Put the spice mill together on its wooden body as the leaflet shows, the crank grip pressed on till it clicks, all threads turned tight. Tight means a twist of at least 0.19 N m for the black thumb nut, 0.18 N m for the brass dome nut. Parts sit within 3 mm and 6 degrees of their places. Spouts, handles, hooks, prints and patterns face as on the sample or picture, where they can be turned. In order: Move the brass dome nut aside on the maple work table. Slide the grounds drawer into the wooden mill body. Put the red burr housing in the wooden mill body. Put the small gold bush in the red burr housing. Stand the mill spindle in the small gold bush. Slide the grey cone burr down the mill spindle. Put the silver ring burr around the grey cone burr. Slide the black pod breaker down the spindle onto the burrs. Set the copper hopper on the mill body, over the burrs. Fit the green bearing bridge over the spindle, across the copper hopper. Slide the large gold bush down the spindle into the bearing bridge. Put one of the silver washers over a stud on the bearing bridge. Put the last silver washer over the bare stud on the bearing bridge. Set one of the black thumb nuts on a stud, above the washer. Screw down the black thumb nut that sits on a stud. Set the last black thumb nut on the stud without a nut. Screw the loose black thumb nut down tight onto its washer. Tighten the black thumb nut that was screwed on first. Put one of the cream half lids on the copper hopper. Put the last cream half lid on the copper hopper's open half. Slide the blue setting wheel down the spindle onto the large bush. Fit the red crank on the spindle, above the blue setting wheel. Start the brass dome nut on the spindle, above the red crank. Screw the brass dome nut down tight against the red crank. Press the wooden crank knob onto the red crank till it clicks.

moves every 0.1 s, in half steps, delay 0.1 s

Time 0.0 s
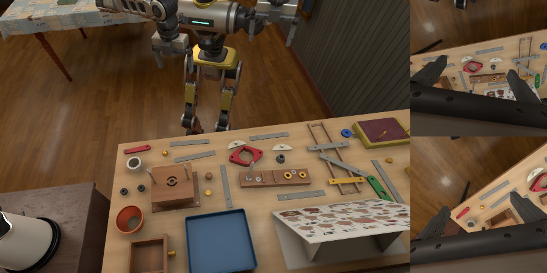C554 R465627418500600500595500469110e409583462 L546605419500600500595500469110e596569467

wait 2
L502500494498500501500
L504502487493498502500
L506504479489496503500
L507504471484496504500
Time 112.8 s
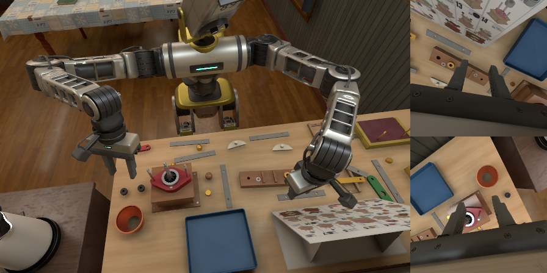C554 R436632315493595470402499520048e383594374 L557652307500600500406500466039e588608371

hold
hold
R492526491504500499540
R484554483511498497540
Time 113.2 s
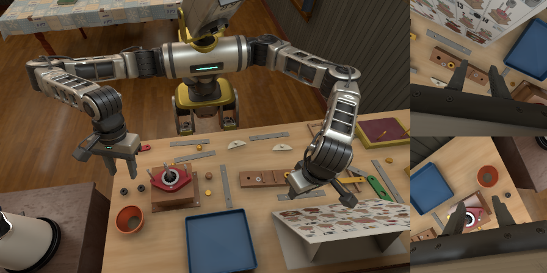C554 R435633314493596471402499520048e383594374 L556652307500600500406500466039e588608371

R474580474518498497540
R470594468520498495540
R470600466520496495540
R470600468520496495540
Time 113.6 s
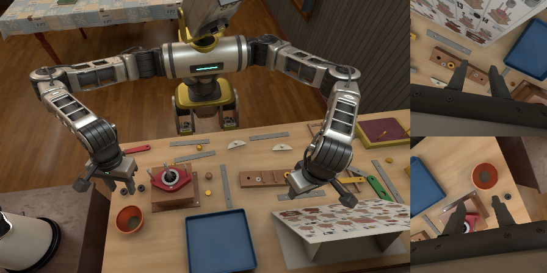C554 R429655307497599487402499517088e383602370 L556652307500600500406500466039e588608371

R470598468520496495532e516530473
R472594469520498495500
R480582477513498498500
R487568488507498498500
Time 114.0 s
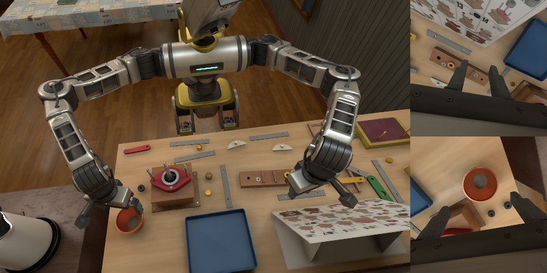C554 R424674302500600500401500515110e387609364 L556652307500600500406500466039e588608371

R495546494
R499530498500500500500
R500514500
hold
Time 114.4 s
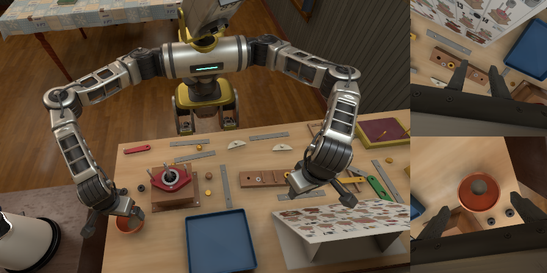C554 R423680301500600500401500515110e388612363 L556652307500600500406500466039e588608371

hold
hold
R500522500
R500544500
R500552500
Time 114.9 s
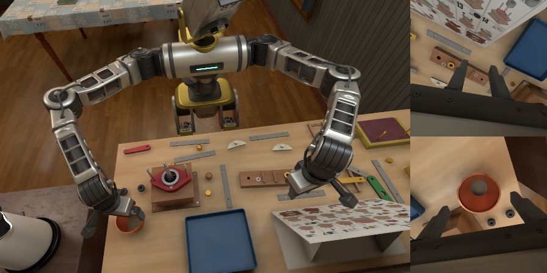C554 R423683301500600500401500515110e388614363 L556652307500600500406500466039e588608371

R500544500
R500534500
R500522500
R500510500
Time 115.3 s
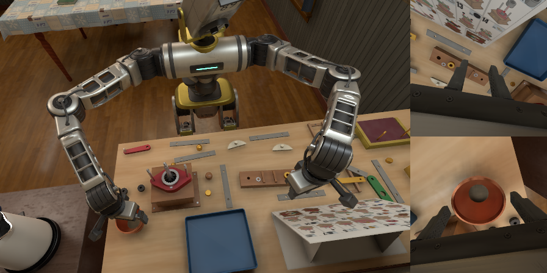C554 R423691301500600500401500515110e389617362 L556652307500600500406500466039e588608371

R500504500
hold
R500500500500502500477
hold
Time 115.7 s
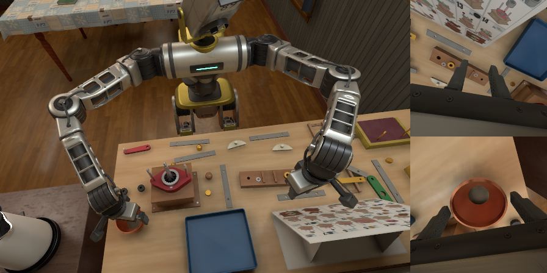C554 R423692301500600500401500515107e389617362 L556652307500600500406500466039e588608371

R500500500500500500500
hold
hold
R500500500500500500490
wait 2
R500472500
R500442500
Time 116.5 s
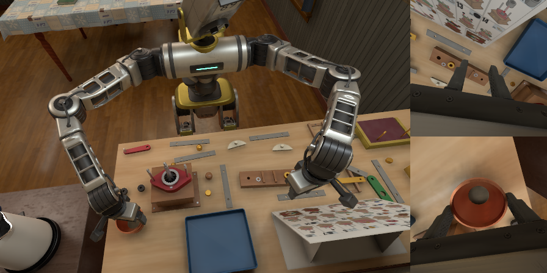C554 R423692301500600500401500516095e389617362 L556652307500600500406500466039e588608371

R501412498
R502396501e498456508
R505388504e499450510
R510388509
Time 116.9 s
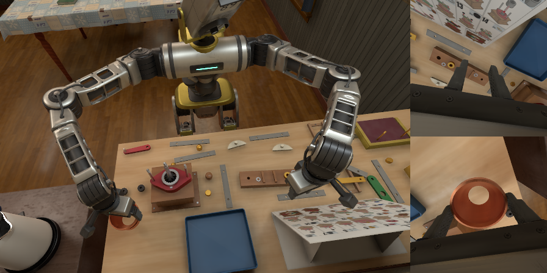C554 R423673301500600500401500516095e388608364 L556652307500600500406500466039e588608371

R516392515500502500500
R523394519
R533400529500502500500
R544406536500504500500
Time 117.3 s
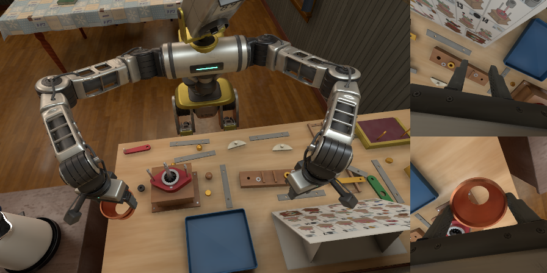C554 R428647306500600500401500517095e388600366 L556652307500600500406500466039e588608371

R553416545500506500500
R562426552502506501500
R568438558502506501500e520460504
R572444561500506500500
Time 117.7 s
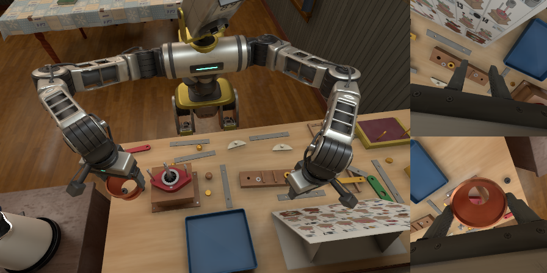C554 R439633315500600500402500521095e392592367 L556652307500600500406500466039e588608371

R573448563500506500500
R572454561501506498500
R560480551
R545510538500504500500
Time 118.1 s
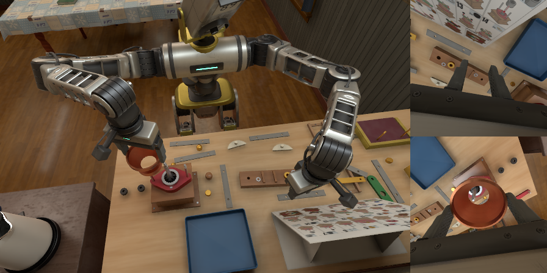C554 R454623328500600500403500525095e396586367 L556652307500600500406500466039e588608371

R523528519
R508534507
R500528500
R498518499
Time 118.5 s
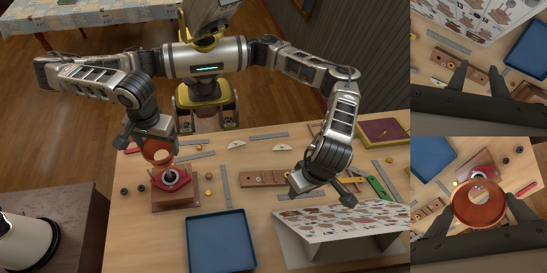C554 R459629332500600500404500526095e396587366 L556652307500600500406500466039e588608371

hold
R500502500
hold
hold
R500520500
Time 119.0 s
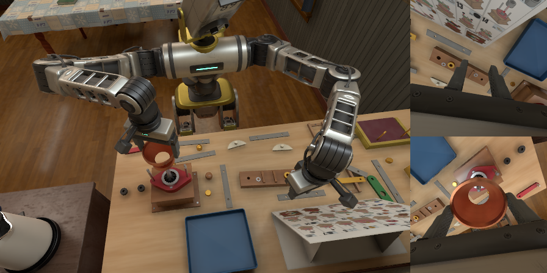C554 R459631332500600500404500526095e396588366 L556652307500600500406500466039e588608371

R500544500
R498568499e491520495
R500580500e492524493
R500576500e492526491
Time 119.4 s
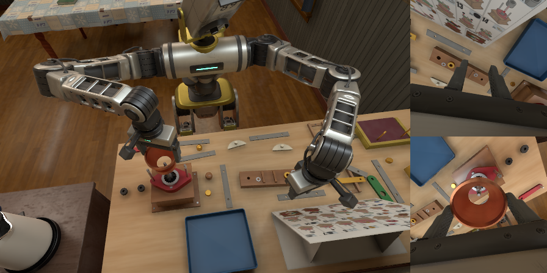C554 R458641331500600500404500527095e394592364 L556652307500600500406500466039e588608371

R500562500e494524492
R500542500e497516495
R499528502
R500518500
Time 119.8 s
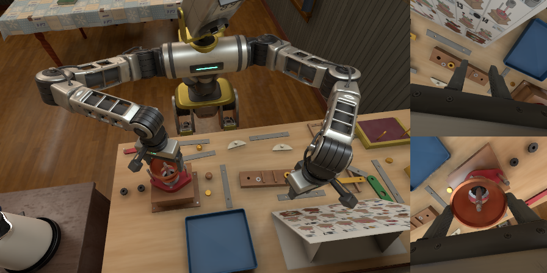C554 R459654331500600500404500527095e394596363 L556652307500600500406500466039e588608371

R500514500
hold
hold
hold
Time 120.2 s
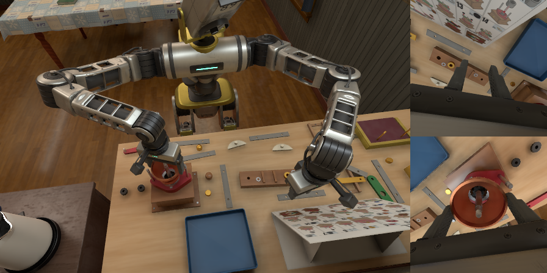C554 R459656331500600500404500526095e394597363 L556652307500600500406500466039e588608371

hold
R500502500
R499508502502500501500
R499512502
R500514500
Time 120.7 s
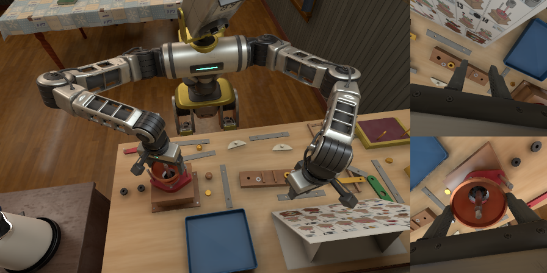C554 R458658332500600501404500527095e394597362 L556652307500600500406500466039e588608371

R500514500
R500516500
R500516500
R499516502
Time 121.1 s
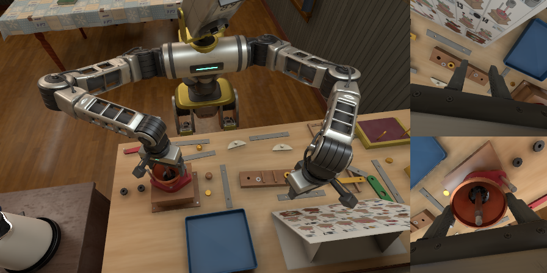C554 R458661332500600501404499526095e394599362 L556652307500600500406500466039e588608371

R500514500
R500512500
hold
R500502500
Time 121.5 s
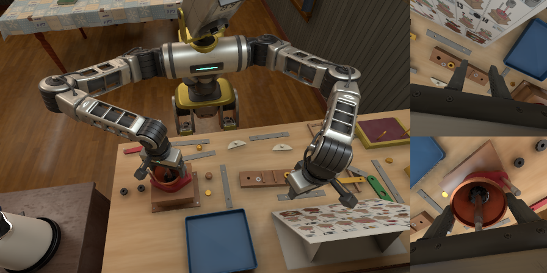C554 R458664332500600500404500526095e394600361 L556652307500600500406500466039e588608371

hold
hold
R500502500500500500512
hold
hold
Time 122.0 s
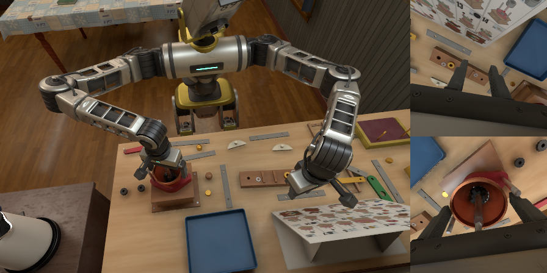C554 R458664332500600500404500526107e394600362 L556652307500600500406500466039e588608371

hold
R500486500 L516504503498500499500
R500458500 L542512506494502498500
R490430497 L570520510492502498500
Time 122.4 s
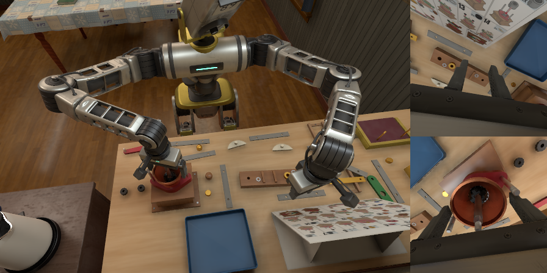C554 R458660332500600500404500526107e393599362 L560653307501600498406500466039e591609373

R473414494 L592526515490502499500
R446422486e471478533 L606528517486504498500
R419448478 L609530520487504496500
R402474473 L608530517487504496500
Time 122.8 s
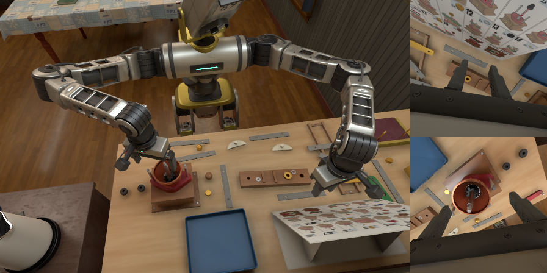C554 R448645329500600500404500526107e388595368 L582659311502599489405499469039e604613384

R392494470 L608530515487504496500
R392500470 L608530517487504496500
R391502472 L608528517487504496500
R391502472 L608528517487502496500
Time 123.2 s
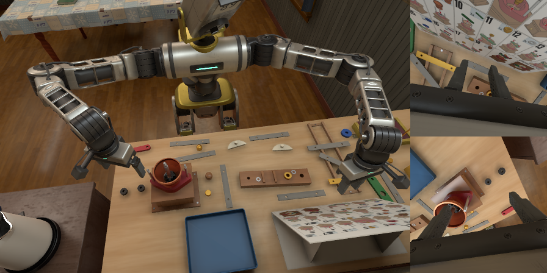C554 R425644323500600500404500526107e378601377 L604665314505598479404499472039e613617397

R391504472e477512529 L609530518487502496500
R392504470 L609530518487504494500
R392502470 L609528518487504494500
R404510474 L608528515487502496500
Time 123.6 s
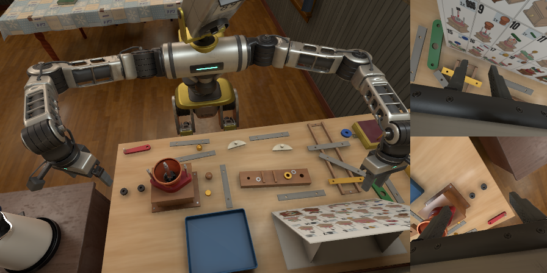C554 R402644317500600501404500526107e374604382 L628671318507595470403499474039e617620406

R423524479 L608530517487502496500
R450532485 L604534516487504496500
R479536494 L600540515489504495500
R496526499 L576548512491502495500e499510496
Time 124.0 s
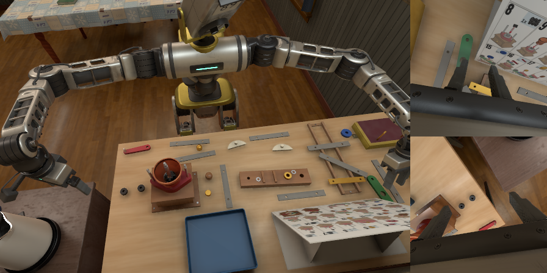C554 R390651314500600501404500526107e373607383 L652680322509591461403500477039e618624409

L540558506
R500502500 L514554502
L502542501
L500524500498500499500
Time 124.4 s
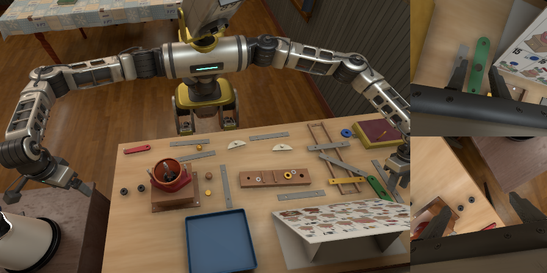C554 R390652314500600500404500526107e373607383 L655690322510591459403500477039e617626408

hold
hold
hold
hold
L494522498
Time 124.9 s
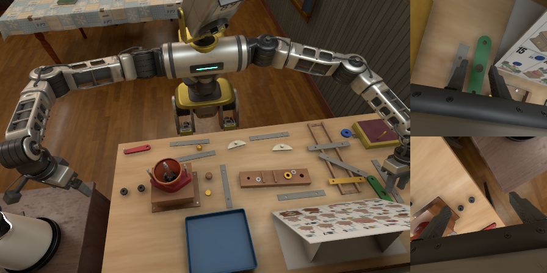C554 R390652314500600500404500526107e373607383 L655691322510590459403500477039e617627408

L492544498
L492552498
L494544498
L494532498
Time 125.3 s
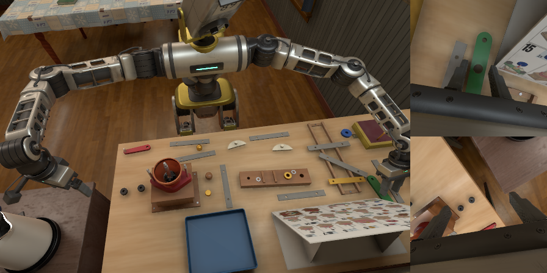C554 R390652314500600500404500526107e373607383 L654699322510591459403500477039e616630406

L498522499
L502510501
L500504500
hold
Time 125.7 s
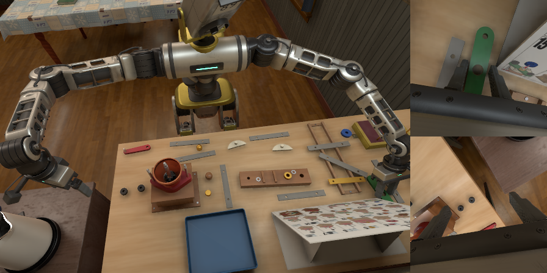C554 R390652314500600500404500526107e373607383 L654703322510591459403500477039e616632405

L500500500500502500461
hold
hold
hold
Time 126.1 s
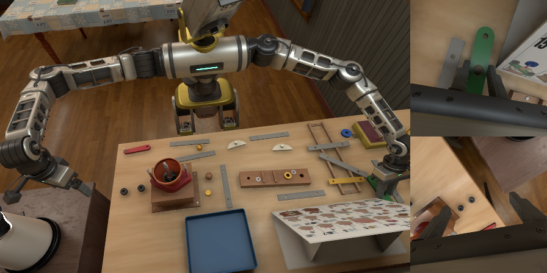C554 R390652314500600500404500526107e373607383 L654703322509590459403500478031e616632405

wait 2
L500472500
L500442500
R500500500 L500412500
L498396499
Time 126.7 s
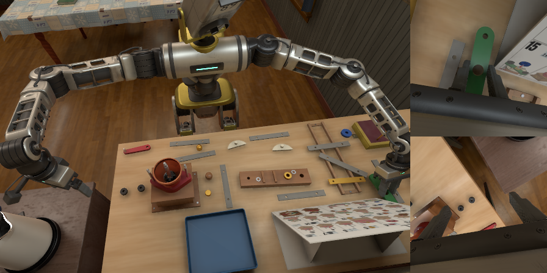C554 R390652314500600500404500526107e373607383 L654695322510591459403500478031e617628408

L494390500502500501500
L487390500502502501500
L475394499502506499500
L462398501502510499500
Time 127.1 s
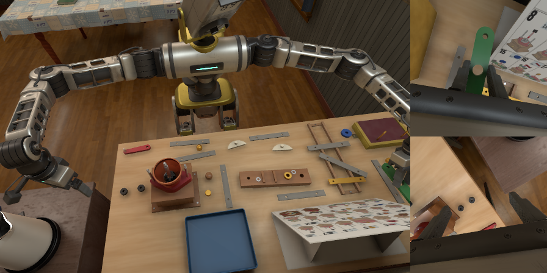C554 R390652314500600500404500526107e373607383 L652672322509591459402500479031e619621411

L445406503504514499500
L432414503504516499500
L418426503506520500500
L409438504506522500500e499478498
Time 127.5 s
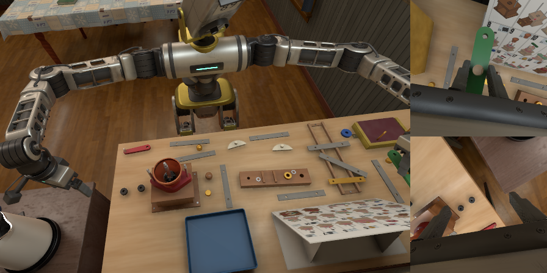C554 R390652314500600500404500526107e373607383 L640652322506592461401502489031e619616412

L399450504506524500500e497478495
L394460504506526500500
L393470504506528500500
L390476505506528500500
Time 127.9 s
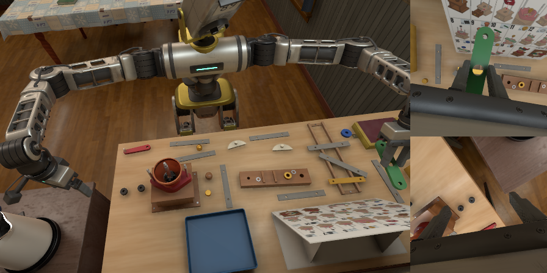C554 R390652314500600500404500526107e373607383 L618642323500594465400503507031e618613411

L388482505506528500500
L386486504506528500500
L388492506506528502500
L388496506504528501500
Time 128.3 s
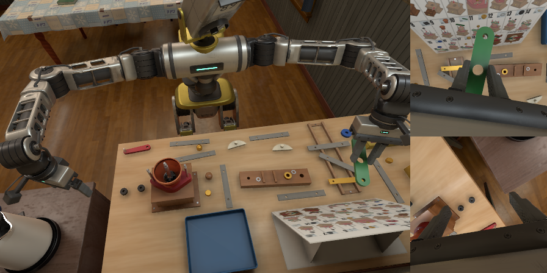C554 R390652314500600500404500526107e373607383 L594639324494595470404503528031e616611405

L388496506504528501500
L386494506503528503500e480482461
L388494505503528503500
L388494505501528502500
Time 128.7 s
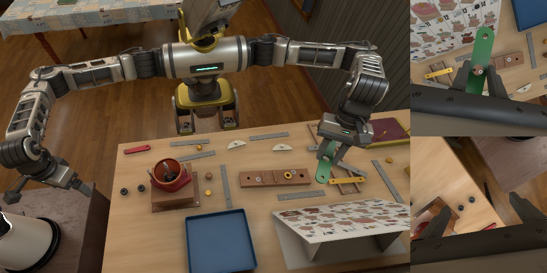C554 R390652314500600500404500526107e373607383 L570638326487596474412501547031e612608397

L386494506501528502500
L388494506501528502500
L388494506501528502500
L388494505501528504500
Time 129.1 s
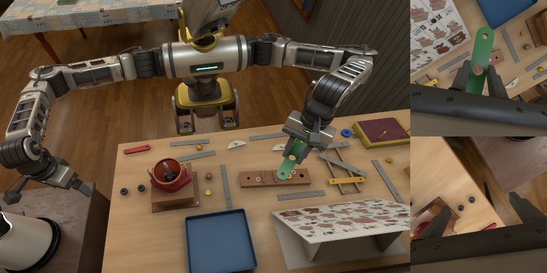C554 R390652314500600500404500526107e373607383 L543637327481596479425499566031e604606386

L388494505501530504500e448484449
L388494505499530504500
L388494506498528506500
L388494506498526506500
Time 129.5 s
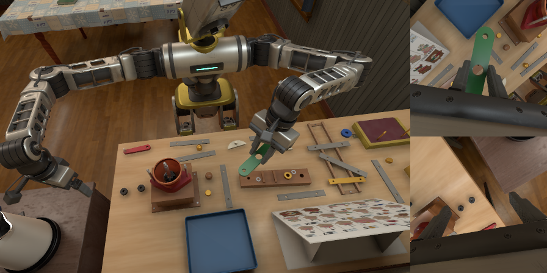C554 R390652314500600500404500526107e373607383 L522636328475595483439498579031e592603375

L388494505498528506500
L388494505496528505500
L388494506496528505500
L388492506496528507500
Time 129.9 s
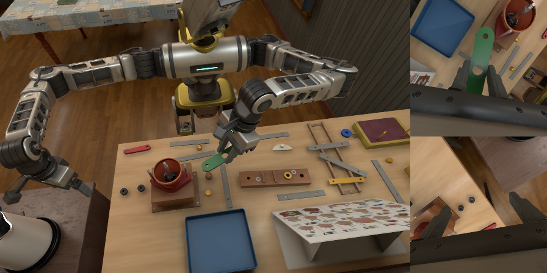C554 R390652314500600500404500526107e373607383 L498635329468594488456497590031e576602365

L388492505496528507500
L388494505496526507500
L388494506496526507500
L392498506494526507500
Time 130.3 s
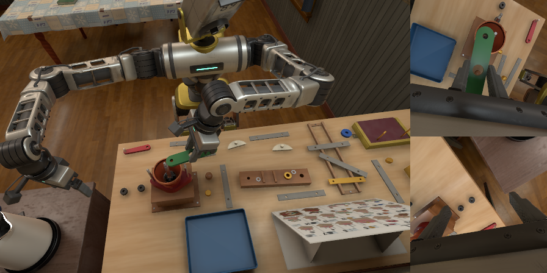C554 R390652314500600500404500526107e373607383 L474633331462592493475497597031e557602360

L413518504494520507500
L441538503496514505500
L470544502
L492536500499502502500
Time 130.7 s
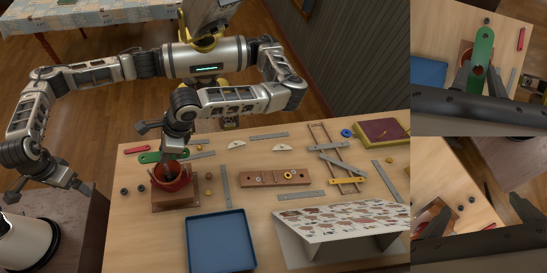C554 R390652314500600500404500526107e373607383 L457638332458591496489500599031e546606358

L500526500
L502518499
L502510501
hold
